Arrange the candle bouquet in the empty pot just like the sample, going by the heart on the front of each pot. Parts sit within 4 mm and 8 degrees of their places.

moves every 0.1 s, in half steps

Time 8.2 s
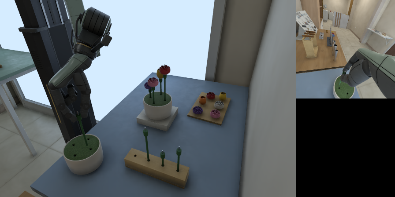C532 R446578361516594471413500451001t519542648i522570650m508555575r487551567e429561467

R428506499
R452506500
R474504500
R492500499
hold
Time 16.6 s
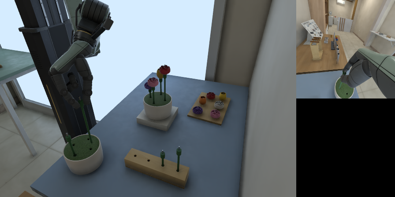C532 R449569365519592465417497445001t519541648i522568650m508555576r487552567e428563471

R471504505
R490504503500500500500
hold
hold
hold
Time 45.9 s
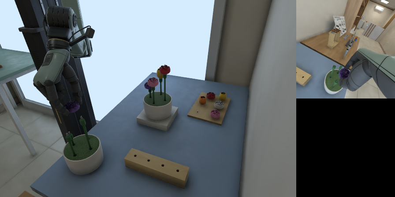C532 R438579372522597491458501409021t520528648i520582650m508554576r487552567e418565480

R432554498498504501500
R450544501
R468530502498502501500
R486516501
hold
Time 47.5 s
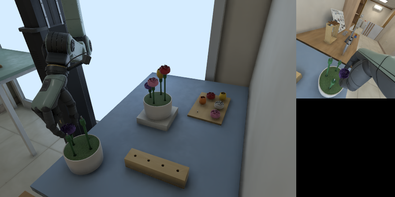C532 R434596368521597490456500410021t520528649i520582650m508554576r487552567e417566484

R499520498
R499512498
hold
hold
hold
hold
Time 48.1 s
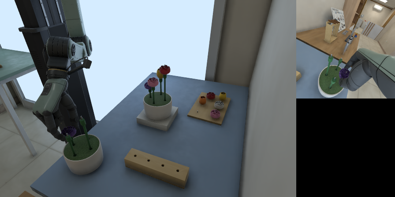C532 R434598367521597490456500410021t520529648i520582650m508554576r487552567e416566484

hold
R500502500t500510498i501492498
Rt500503500i500497500
Rt500499500i500501500
hold
R500500500t500499500i500501500
Rt500499500
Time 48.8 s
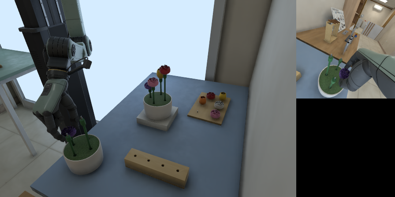C532 R434599367521597490456500410024t519527649i520584650m508554576r487552567e416566484

Rt501497500i500503500
R500496500t501494500i500507500m500499504r500498504
R500484500t500494500i500507500m500498508r500497507
R503468500m500498509r500497509
R508448501m500499508r500498507
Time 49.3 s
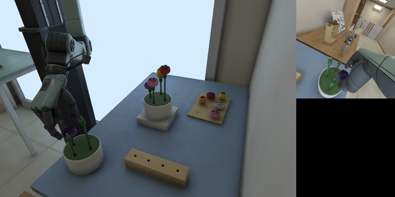C532 R434593368521597490456500410032t520520649i520591650m508552584r487549575e417566483

R515432503i500501500m500500506r500499505
R531426506500498500500r500500503
R549430510
R564436513500498497500r500500501
R576444516499496496500r500500501
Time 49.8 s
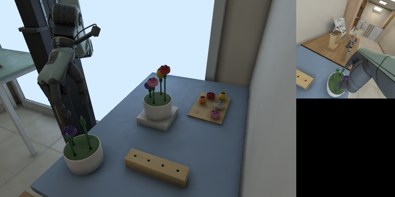C532 R447574370523597489458500409033t520520649i520592650m508552589r487548579e420565477

R587452520
R594460525500496497500
R600470526499496496500
R600478526499496496500
R601486527499494496500
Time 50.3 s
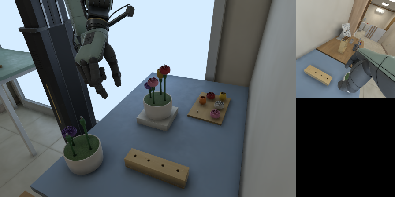C532 R474565377526596488461499408033t520520649i520592650m508552589r487548580e429563472

R601492530499494496500
R600498533499496496500
R600506533501496494500
R599512534501494494500
R597518535499494496500
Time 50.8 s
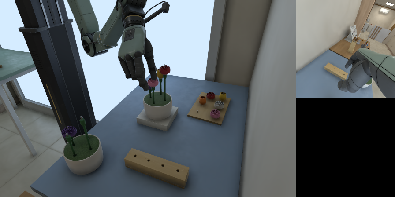C532 R502567386529595489465500406033t520520649i520592650m508552589r487548580e439560472

R595526536499494496500
R594530538499494496500
R591536540498496494500
R586542541498496494500
R582548542499496496500
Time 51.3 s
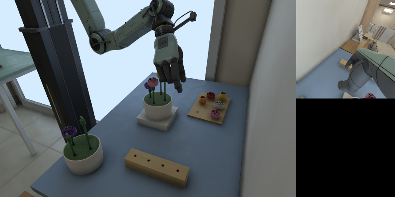C532 R528577397533594489469500405033t520520649i520592650m508552589r487548580e447559475

R580554543499496496500
R576560544499496496500
R570564544499496496500
R563568544499496496500
R559572545499496496500
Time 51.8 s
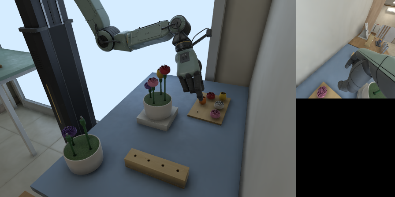C532 R549595410536593489472500404033t520520649i520592650m508552589r487548580e454557479

R550576544500496497500
R541572539500498497500
R531556529
R518536519
R507518509
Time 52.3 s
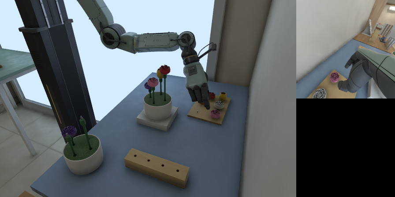C532 R558610418537592489473500404033t520520649i520592650m508552589r487548580e459555482

hold
hold
hold
hold
R513504497t500503500i500498500
R528512493t500507499i500494499m500500498r500500498
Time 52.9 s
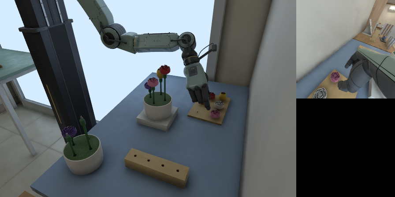C532 R559610418538592490473500404033t520520649i520592650m508552589r487548580e460555482

R538526490500498500500t500501500i500499500m500500501r499500500
R540538489r500500501
R525542493r500500501
R509540498
R500534500
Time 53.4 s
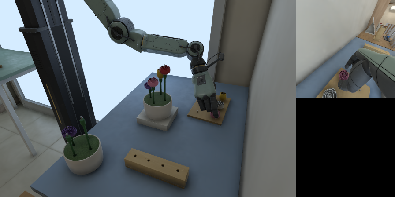C532 R567620416537592490474500403031t519522649i520591650m508552590r486548580e470548478

R500524500
hold
R498504501
hold
hold
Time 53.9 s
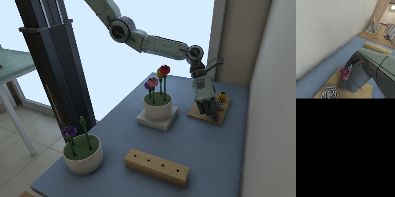C532 R567624416538592490474500403031t519521649i520591650m508552590r486548580e471547478

Rt500502500i500499500
Rt500506500i500495500
hold
Rt500505500i500495500
Rt500504500i500495500
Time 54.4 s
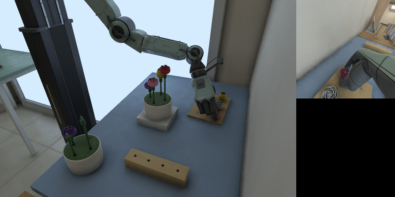C532 R567624416538592490474500403022t520528649i520585650m508552590r486548580e471547478

Rt500504500i500495500
Rt500504500i500498500
Rt500503499i500496499m500500499r500500499
Rt500508498i501491498m500500496r500500497
Rt501512497i502487497r500500496
R502498499m500500496
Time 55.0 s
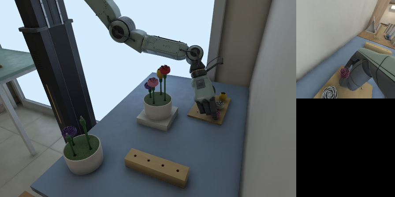C532 R567624416538592490474500403019t520530648i520583650m508552587r486548577e471547478

R502482499t501512497i502487497m500500496r500500497
R499464498m500500496r500500497
R492444496m500500496r500500497
R484430490500502500500t501512498m500500496r500501497
R471426482m500500496r500501497
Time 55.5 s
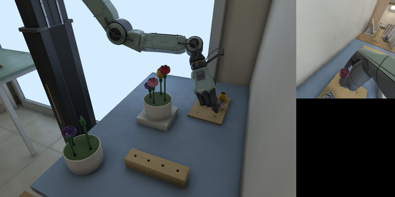C532 R565612415538592490473500404019t520530648i520583650m508552581r486549572e467550479

R458424472500502500500
R445428467m500501497r500501497
R439430462500502500500
R432436460500504500500
R427442456m500501499r500502498
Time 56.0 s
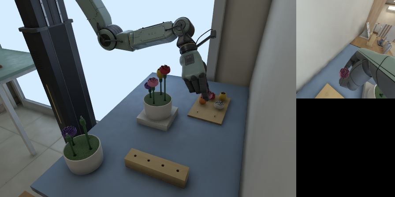C532 R550592406538592489471500404019t519530649i520582650m508553576r486550569e456556478

R423450454500504503500
R423452454
R420456454500504500500
R417460454500504500500
R415464455500504500500
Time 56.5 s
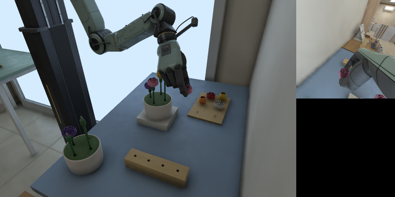C532 R527579393538592488469501405020t519530649i520582650m508554576r486552567e446559475

R417466456498504501500
R414472456500506503500
R414474456
R412476457500504500500
R408480458500504500500
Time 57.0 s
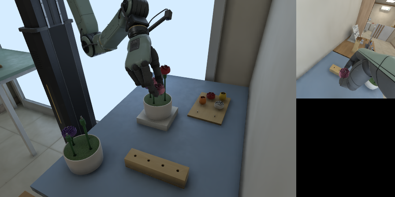C532 R503571381537592487465501406020t519530649i520582650m508554576r486552567e437561473

R406484459498504501500
R408488461498506501500
R409492463
R407494464500504500500
R404500466500504500500
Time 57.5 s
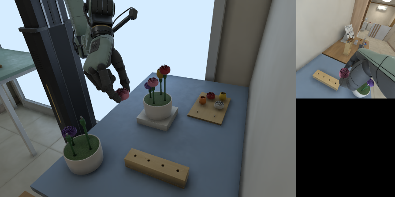C532 R477568370537592485461500408020t519530649i520582650m508554576r486552567e428563471

R403504468498504501500
R402510470498504501500
R406516475500504500500
R407522479
R407528482500504503500
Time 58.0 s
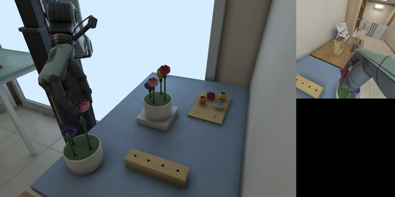C532 R450571362536592484459501409020t519530649i520582650m508554576r486552567e420564473

R413534487
R423536493
R442530498
R462522500500502500500
R483512501
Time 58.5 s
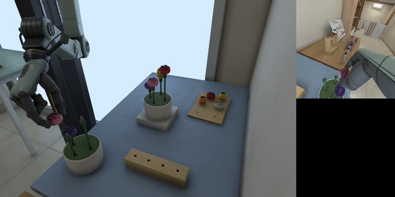C532 R431580360536592484458501409020t519530649i520582650m508554576r486552567e415565477

R496502501
Rt502512497
hold
R504500499
R518502491
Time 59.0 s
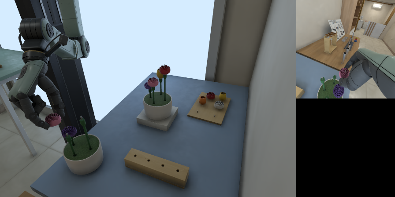C532 R430580360535592484457501410019t520530648i520582650m508554576r486552567e415565477

R532508485
R536516484498500501500
R534524485
R519524492
R504522499
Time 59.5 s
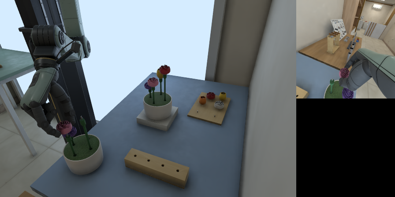C532 R438585356535592483457500410019t520530648i520582650m508554576r486552567e417564475

R500524500
R502520499
R502512499
R500504500
hold
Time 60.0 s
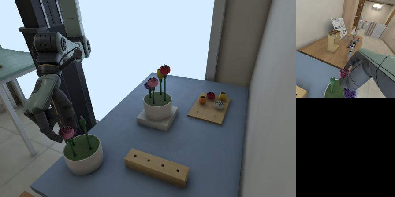C532 R439589356535592483457500410019t520530648i520582650m508554576r486552567e417565476

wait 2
Rt501509498i501491498
R500502500t500503500i500497500
Rt500499500i500501500
R500500500
Rt500499500i500501500
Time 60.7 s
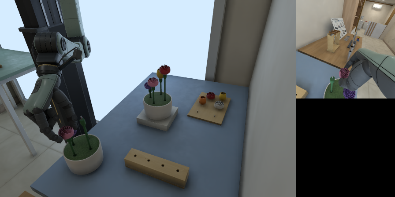C532 R438589356535592483457500410022t521528649i520584650m508554576r486552567e417565476

hold
Rt500497500i500503500
R500498500t500493500i500507500m500499504r500498504
R500484500t499494500i500506500m500498508r500497507
R503470500m500498509r500497508
R511458504m499499508r500498507
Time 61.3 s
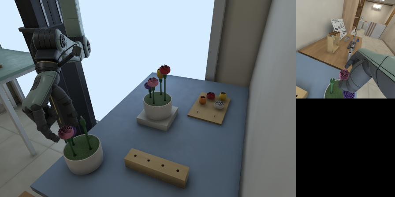C532 R439586356535592483457500410031t520522649i520591650m508552583r486549573e417564475

R523452510m499500506r500499505
R542452518r500500504
R561454528501498502500
R577458536
R587464538501498502500
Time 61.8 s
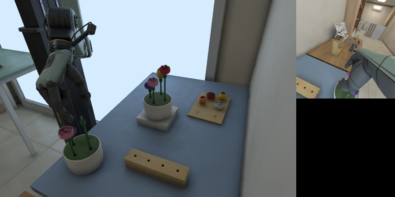C532 R452573362534592483458499409031t520521649i520591650m508552589r486548579e421564474

R589470541503496500500
R590476543503496500500
R590480543501496502500
R590484546502496503500
R590486546
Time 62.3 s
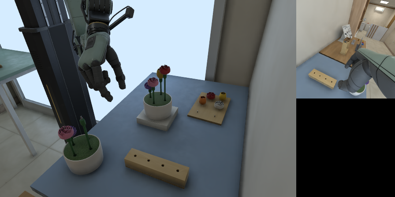C532 R477566375533593485460499408031t520521649i520591650m507552589r486548579e429563473

R590490546501496502500
R591494547502496503500
R591494550502496503500
R590498551
R590502551503496500500
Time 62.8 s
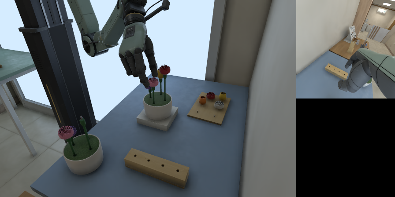C532 R503564388531594486462499407031t520521649i520591650m507552589r486548579e440561473

R588504553504496502500
R586506554502496503500
R585510555501496502500
R585514555501496502500
R582518558502496503500
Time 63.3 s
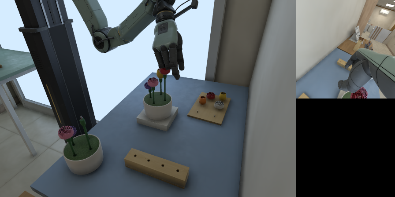C532 R527567404528595489465500406031t520521649i520591650m507552589r486548579e452557476

R580520559502496503500
R579524560501496502500
R575530563501496502500
R569536565501496502500
R565542566501496502500
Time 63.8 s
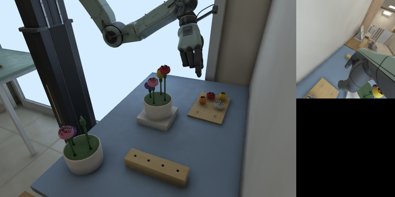C532 R549575421526596491468499405031t520521649i520591650m507552589r486548579e463553481

R557546565
R551548564501498502500
R544554562501496502500
R535560564
R526564561503498500500
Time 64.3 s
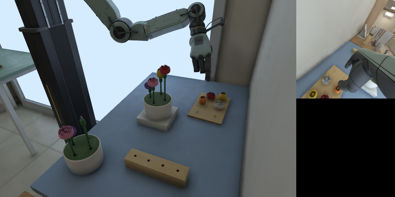C532 R562590439524597492470499405031t520521649i520591650m507552589r486548579e470550488

R519566559503498500500
R508568555
R501568550500498500500
R496552537
R496534524
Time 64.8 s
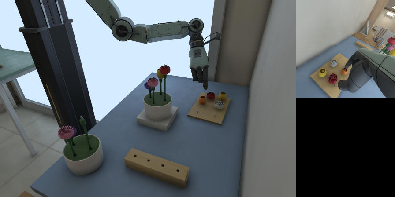C532 R564608453523597492471499404031t520521649i520591650m507552589r486548579e470550494

R497516512
hold
hold
hold
R513506494
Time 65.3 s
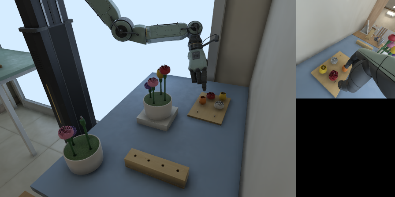C532 R564610455523597493472500404031t520521649i520591650m507552589r486548579e470550494

R528512490
R535524490501500502500
R537536489
R527540492
R510538497
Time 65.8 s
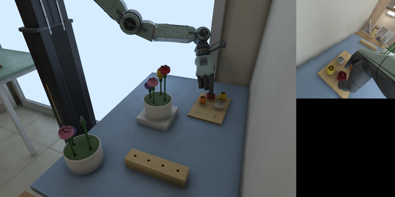C532 R572618452522597493471500404031t520521649i520591650m507552589r486548579e481542493

R502534499
R500526500
R500514500
hold
hold
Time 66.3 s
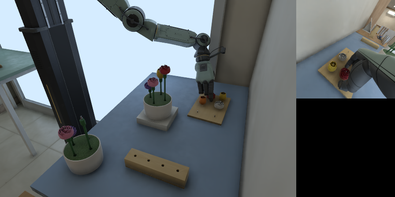C532 R573624452523597493471500404031t520521649i520591650m507552589r486548579e484539492

hold
Rt500503500i500497500
Rt500505500i500495500
hold
Rt500504500i500495500
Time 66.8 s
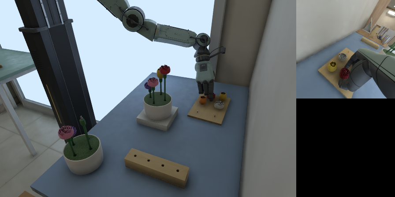C532 R573624452523597493471500404025t520526649i520587650m508552589r486548579e484539492

Rt500504500i500495500
Ri500495500
Rt500504500i500495500
Rt500502499i500496499
Rt500507498i500493498m500500498r500500497
Rt500511497i501489497m501500496r500500496
R500494500
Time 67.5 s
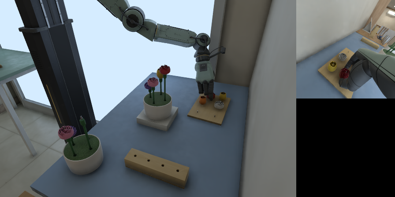C532 R573624452523597493471500404020t520528648i520583650m508552587r486548577e484539492

R500478500t501511498m500500496r500500497
R501462494i501489498m500500496r500500497
R505448481t501511498m500500496r500500497
R504440466500502500500t501512498m500500496r500501497
R494434457500504500500m500500496r500501497
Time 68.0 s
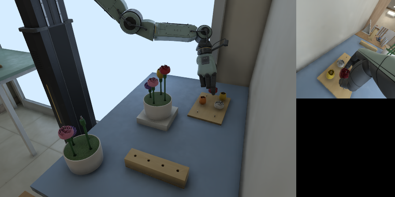C532 R573612448523597493471500404020t519529648i520582650m508552581r486549572e481542491

R481430451500504500500m500500496r500501497
R469426445500506500500m500501497r500501497
R459428446500508500500
R451434445498508501500
R444438442498508501500m500501499r500502499
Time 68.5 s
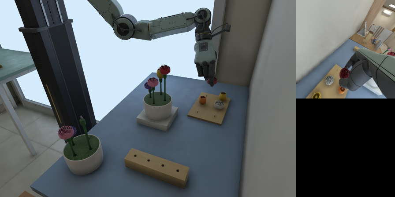C532 R564592433523597492465500406020t519529648i520583650m508553576r486550568e474547485

R440440441500508500500
R435446441500510500500
R431448442498510501500
R428452445498510501500
R426456446498510501500
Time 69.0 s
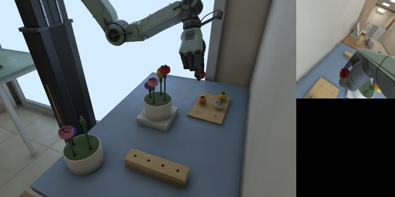C532 R545577418523597490458501409020t519529648i520583650m508554576r486552568e465551479

R424460446500510503500
R421460445501512502500
R419464447500512500500
R418468448498510501500
R416470449500510503500
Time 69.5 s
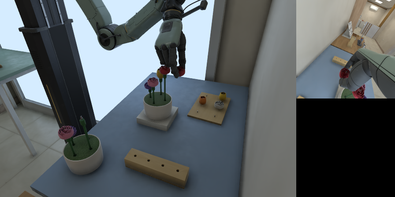C532 R523566403521597488449501414020t519529648i520583650m508554576r486552568e457554474

R415474450500512503500
R415478450498512501500
R413480452498510501500
R410484454500510500500
R408488455500510500500
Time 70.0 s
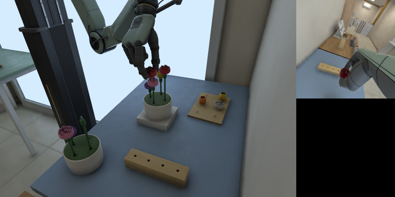C532 R498560389520597486441501419020t519529648i520583650m508554576r486552568e448557468

R408492455500510503500
R408496458500510503500
R406502459498510501500
R405508461498508501500
R406514465498508501500
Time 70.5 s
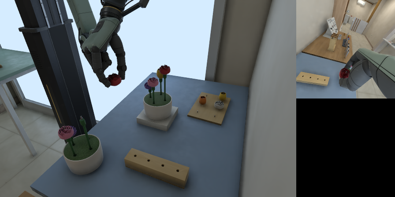C532 R472560377518597485434501425020t519529648i520583650m508554576r486552568e438559465

R405520468498508501500
R409526473500506500500
R414532476500506500500
R428532480
R450526489
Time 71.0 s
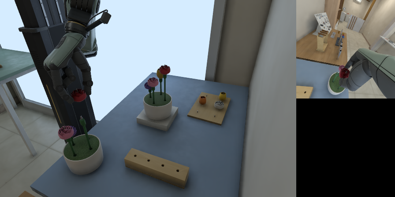C532 R447567370518597484430501428020t519529648i520583650m508554576r486552568e427562468

R468518495
hold
hold
hold
R500500500
